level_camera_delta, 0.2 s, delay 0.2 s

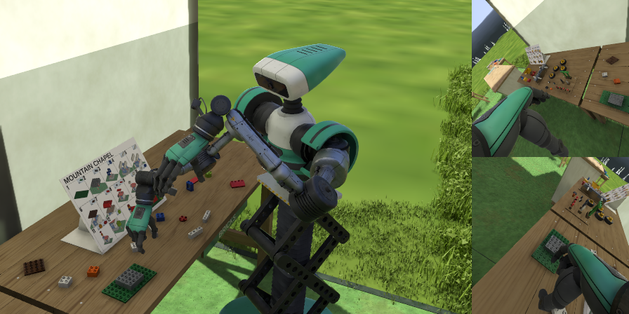R -268 940 1273, 15 98 10, -35 15 -93, 39, tips 15 10 119, 15 85 120, 6 44 74, -10 40 66, -22 39 60. L -124 559 1010, 0 100 0, 87 0 50, 96, tips 15 12 123, 21 -106 124, 4 -106 125, -13 -107 122, -28 -104 102. Base. Camera 1798, 1 43 90, 100 -3 0

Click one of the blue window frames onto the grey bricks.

R523501623497467503488t501509489i501490489m500500498r500500498l501500498 L500500500 B500500500
